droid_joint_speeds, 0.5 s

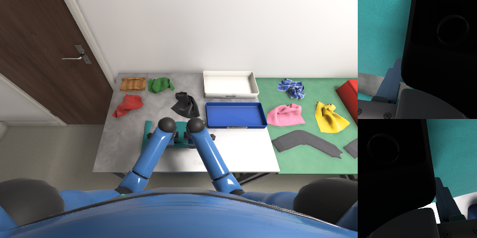R joints -25 -1 100 -2 -95 -64, 421 -70 50, 9 0 -100, 100 -2 9, 49. L joints -27 1 98 -2 -94 -64, 424 47 50, 10 0 -100, -100 2 -10, 45. Torso joints 806. Base. Head 0 60. Camera 97 0 865, 50 0 -87, 0 -100 0

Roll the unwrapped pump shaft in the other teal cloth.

[-0.08, -0.11, 0.00, -0.05, 0.19, 0.08, 0.51, -0.07, -0.10, -0.01, -0.05, 0.17, 0.08, 0.52, 0.000, 0.000, 0.000, 0.000, 0.00, 0.00]
